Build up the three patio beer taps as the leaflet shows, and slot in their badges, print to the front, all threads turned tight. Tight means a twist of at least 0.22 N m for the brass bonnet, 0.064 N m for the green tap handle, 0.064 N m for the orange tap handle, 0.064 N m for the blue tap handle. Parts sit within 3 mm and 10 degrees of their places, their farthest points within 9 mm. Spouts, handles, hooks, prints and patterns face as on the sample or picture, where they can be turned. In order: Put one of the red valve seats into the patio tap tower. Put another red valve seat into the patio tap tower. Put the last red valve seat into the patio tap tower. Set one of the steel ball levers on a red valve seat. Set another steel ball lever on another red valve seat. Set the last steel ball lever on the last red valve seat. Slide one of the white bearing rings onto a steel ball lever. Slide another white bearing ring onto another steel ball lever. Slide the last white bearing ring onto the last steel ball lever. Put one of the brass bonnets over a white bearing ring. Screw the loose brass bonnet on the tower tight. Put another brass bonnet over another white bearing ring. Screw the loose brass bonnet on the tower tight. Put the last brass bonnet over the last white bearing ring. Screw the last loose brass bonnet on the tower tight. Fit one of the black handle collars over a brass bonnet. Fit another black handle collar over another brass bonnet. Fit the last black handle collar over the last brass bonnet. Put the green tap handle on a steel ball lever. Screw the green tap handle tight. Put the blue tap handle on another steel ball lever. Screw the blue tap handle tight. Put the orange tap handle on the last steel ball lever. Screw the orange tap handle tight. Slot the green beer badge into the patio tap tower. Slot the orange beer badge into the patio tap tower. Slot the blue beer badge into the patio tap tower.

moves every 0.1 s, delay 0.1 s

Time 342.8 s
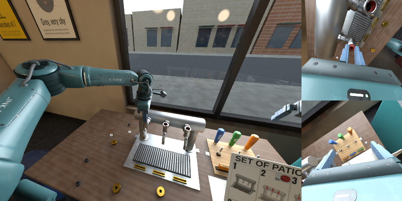C530 R625565319531585543582500442110e630538226 L489589352500600500490500400017e421525322 E515530

hold
hold
L500500500500500500509
hold
L500500500500500500509
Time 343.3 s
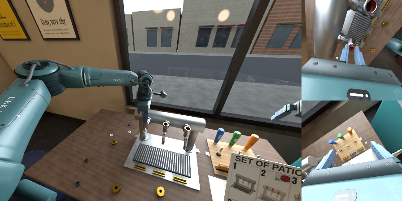C530 R625565319531585543582500442110e630538226 L489589352500600500490500400018e421525322 E515530

L500500500500500500509
hold
L500500500500500500509
hold
hold
L500500500500500500530
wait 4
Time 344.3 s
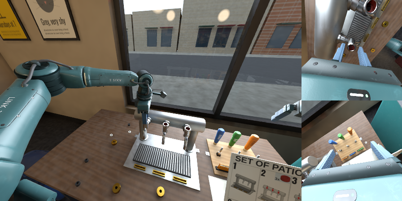C530 R625565319531585543582500442110e630538226 L489589352500600500490500400048e421525322 E515530

hold
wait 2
R497505502499499501460 L500494500
R494512505498498502460 L499487500
R488524509495497503460 L496480502500496498500
R483534513493495504460 L491476504500491495500
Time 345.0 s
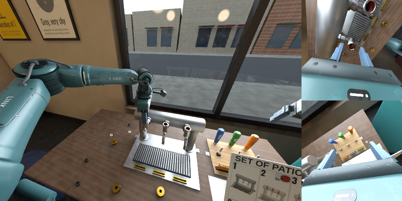C530 R624568320528586542583500444095e630538228 L488586352500600500491500400048e420523321 E515530

R479541516491493506460 L482475506500488493500e477492489
R477544518489492507460 L476477508500486492500
R476545519488492506460 L473481509500485491500
R476545519488492506462 L472485510501484491500
R477544519488492506500 L471487510502484492500
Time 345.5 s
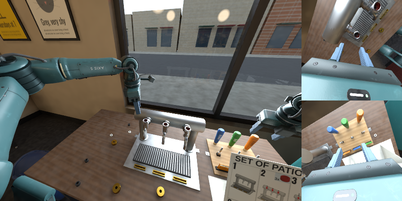C530 R612592330514595526590499456050e626541246 L477574356514599503516500401048e404522314 E515530

R477543519488492506500e484509539 L472488510502485492500
R478544520488492505500 L472490510502485492500
R479543520489492504500 L471491510503484492500
R482541516490493503500 L471492510504484492500
R487537512493495502500 L471493510504485493500e477507480
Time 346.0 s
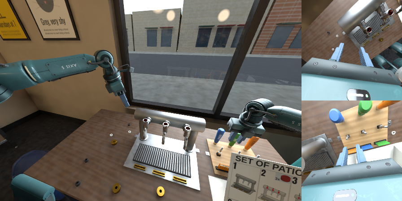C530 R600615340502600505595500470025e615549267 L462568362527595514544501410048e390526304 E515530

R493529507496497501500 L469494510504485493500e479507480
R498518503 L468495511505484493500
R500508500 L467496511505484493500
L466496511506485494500
L467497511506486495500
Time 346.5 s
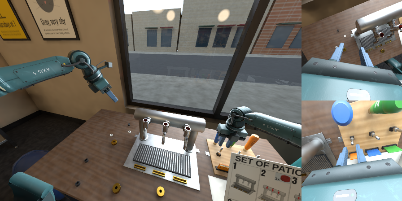C530 R597627343500600500596500473025e611554271 L445565367533589531568500427048e379533293 E515530

L470498510505488496500
L478499507504491497500
L487500504502495498500
L495500502501498499500
L498500501
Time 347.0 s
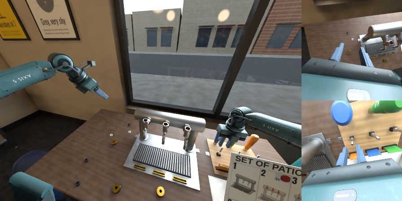C530 R597626343500600500596500473025e611553271 L433565371532585542580500440048e375537287 E515530

hold
hold
hold
R502501502
R504503503
R502507502
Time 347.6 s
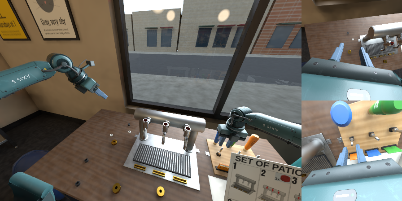C530 R598627343500600500596500473025e611554272 L432565371532585543580500440048e375537287 E515530

R501511501
R500513500
R500513499
R500511500
R500509500
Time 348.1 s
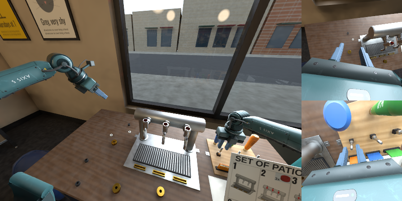C530 R598633344500600500596500473025e610557272 L432565371532585543580500440048e375537287 E515530

hold
hold
R500500500500500500475
hold
hold
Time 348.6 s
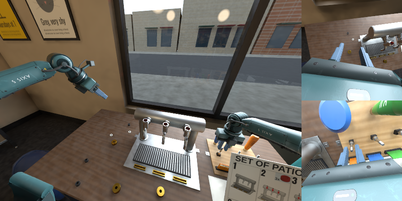C530 R598634344500600500596500473012e610558273 L432565371532585543580500440048e375537287 E515530

hold
hold
hold
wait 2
R500493500
R499485500
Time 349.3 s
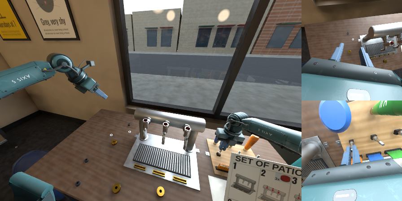C530 R598634343500600500596500473006e610557272 L432565371532585543580500440048e375537287 E515530

R498474500
R495465499
R488457498
R480453496
R475452496
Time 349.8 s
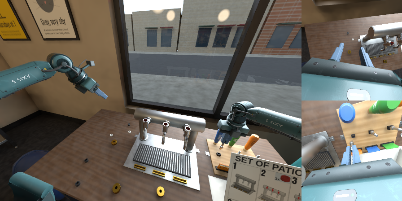C530 R593614342500600500596500473006e612548271 L432565371532585543580500440048e374537287 E515530

R473453496
R470455497
R467456497e492478507
R464458497e489477509
R462461498
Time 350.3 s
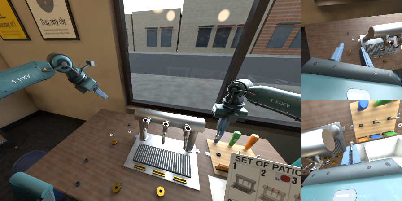C530 R576589340501600500596500473006e609537273 L432565371532585543580500440048e375537287 E515530

R459464499
R457467500
R455470501
R453473502
R451477503
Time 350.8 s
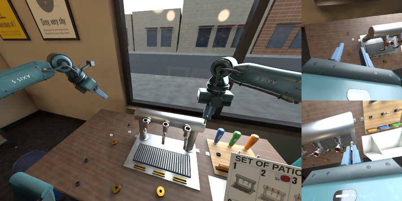C530 R552572340500600500596500473006e597528281 L432565371532585543580500440048e375537287 E515530

R449480504500499500500
R448483505
R448486506
R450490506
R454494506
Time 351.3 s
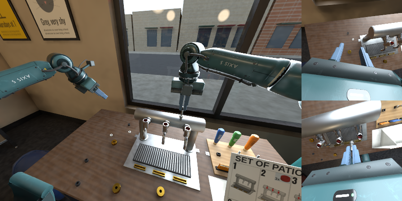C530 R525564343501600499597499474006e576522291 L432565371532585543580500440048e375537287 E515530

R466503505
R478511503
R490515502
R498514501
R500509500
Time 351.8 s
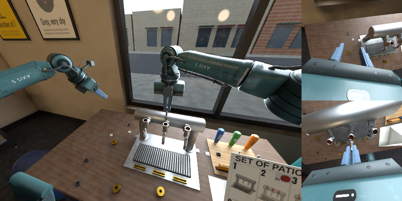C530 R514568344500600499597499474006e568524294 L432565371532585543580500440048e375537287 E515530

hold
hold
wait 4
R501501503
R502502505
R502505504
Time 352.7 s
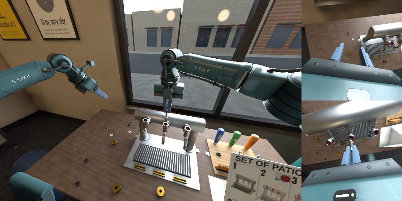C530 R514569345500600499597500474006e568525294 L432565371532585543580500440048e375537287 E515530

R501507502
R500509500
R500511499
R500513500
R500513500
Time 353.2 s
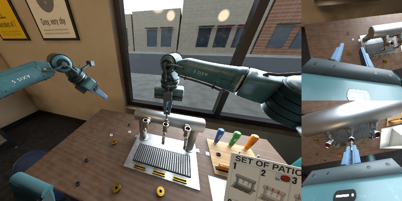C530 R514574346500600499597500474006e568528295 L432565371532585543580500440048e375537287 E515530

R500513500
R500513500
R500513500
R501512500
R501509500
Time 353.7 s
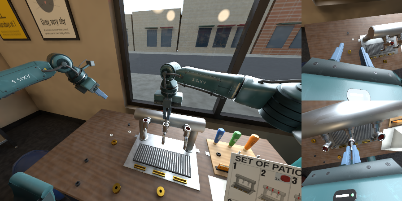C530 R514581346500600499597500474006e569531295 L432565371532585543580500440048e375537287 E515530

R501507500
hold
hold
hold
R500504500500500500514
hold
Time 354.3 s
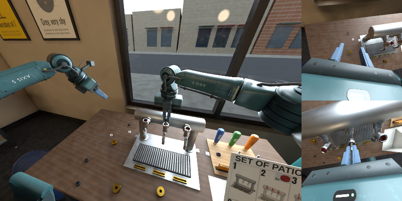C530 R514583346500600500597500474006e570532295 L432565371532585543580500440048e375537288 E515530

hold
hold
hold
hold
hold
R500493500
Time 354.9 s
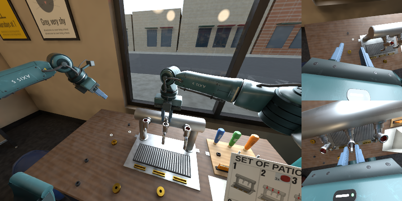C530 R514584346500600500597500474020e570532295 L432565371532585543580500440048e375537287 E515530

R501486500500500500506
R504481499
R510480498
R524485496
R537493494
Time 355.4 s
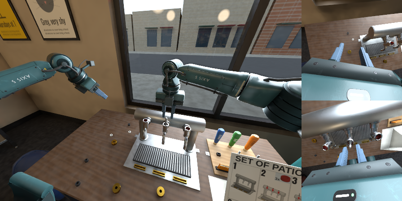C530 R517576345500600500597500474026e574528293 L432565371532585543580500440048e375537287 E515530

R547501493
R551507492
R552512491e541505480
R552515492e537504479
R551517492e534508479
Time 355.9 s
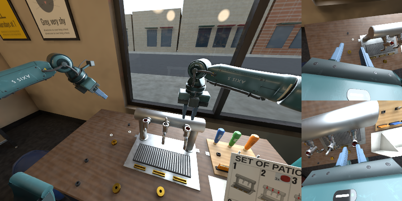C530 R544578341500600500597500474026e595530284 L432565371532585543580500440048e375537287 E515530

R551517492
R551519493500501500500
R550519494
R549520494
R549521494
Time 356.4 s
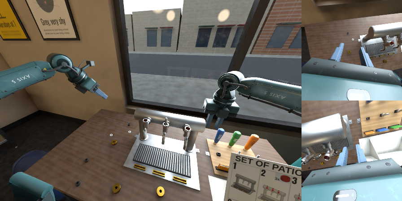C530 R571588338500600500596501473026e611536271 L432565371532585543580500440048e374537287 E515530

R550522494
R550522495
R549522495
R548522495
R549523496
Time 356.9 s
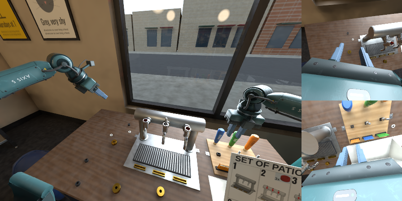C530 R598600335500600500596500473026e619543261 L432565371532585543580500440048e375537287 E515530

R549523497
R548524496e505508494
R548524496e503506497
R548525497
R545525498
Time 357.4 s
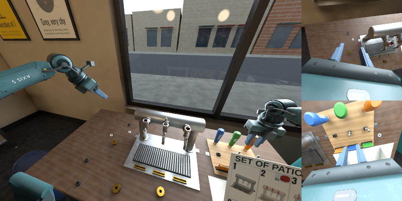C530 R624613333500600500596500473026e621547259 L432565371532585543580500440048e375537287 E515530

R537524498
R526523499
R513520500
R504515501
R500508500
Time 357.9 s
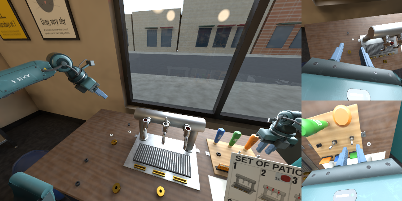C530 R639625332500600500596500473026e618554262 L432564371532585543580500440048e375537287 E515530

R500502500
hold
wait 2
R500501500
R500503500
R499508500
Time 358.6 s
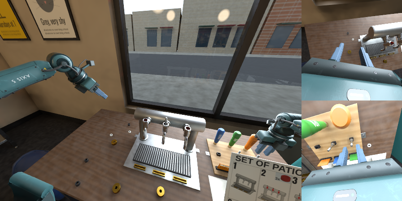C530 R639626332500600500596500473026e618554262 L432564371532585543580500440048e375537287 E515530

R499512500
R500513500
R501512500
R500510500
R499508500
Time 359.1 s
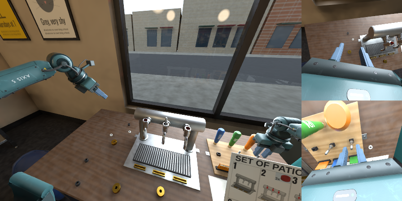C530 R639633332500600500596500473026e617557263 L432564371532585543580500440048e375537287 E515530

R500505500
hold
hold
R500500500500500500474
hold
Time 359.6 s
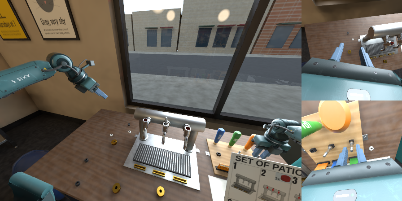C530 R639634332500600500596500473026e617558263 L432564371532585543580500440048e375537287 E515530

hold
hold
hold
hold
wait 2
R500494500
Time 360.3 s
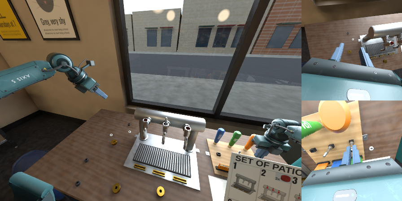C530 R639634332500600500596500473006e617558263 L432564371532585543580500440048e375537287 E515530

R500486500
R498477500
R494470500
R484466500
R473466500
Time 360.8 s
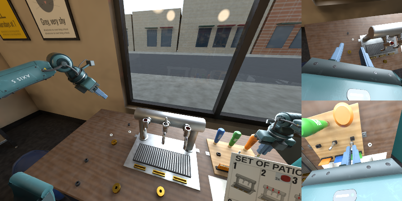C530 R636622332500600501596500473006e620551260 L432564371532585543580500440048e375537287 E515530

R465466501
R460467502
R458468503
R457470503
R456470504
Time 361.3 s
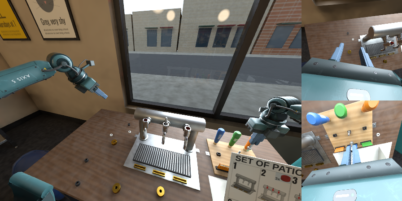C530 R615604333500600500596500473006e621544258 L432564371532585543580500440048e375537287 E515530

R456470505e493483511
R456471505e491485514
R456472505e490487514
R456473504
R456472504
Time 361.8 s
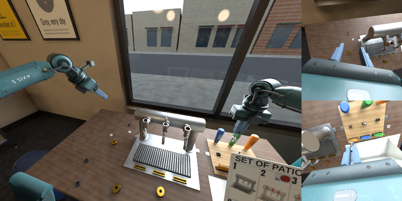C530 R591589335500600500596500473006e616536264 L432565371532585543580500440048e375537287 E515530

R455473504
R454474505
R454475504
R453476504
R452478503
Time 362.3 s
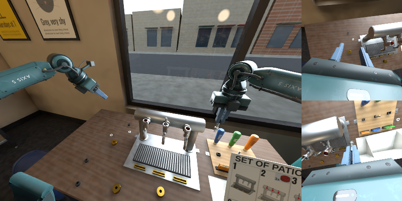C530 R566575337500600500596500473006e606530275 L432565371532585543580500440048e374537287 E515530

R452480502
R453485501e473486517
R456489501500499500500
R465497500
R476504499500500500500
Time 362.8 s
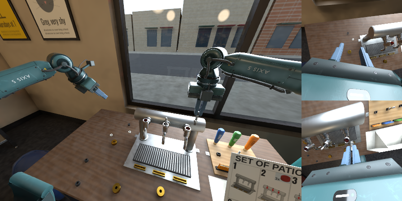C530 R542567338500600500597500474006e593523283 L432565371532585543580500440048e375537287 E515530

R489510499
R497512499
R500508500
hold
hold
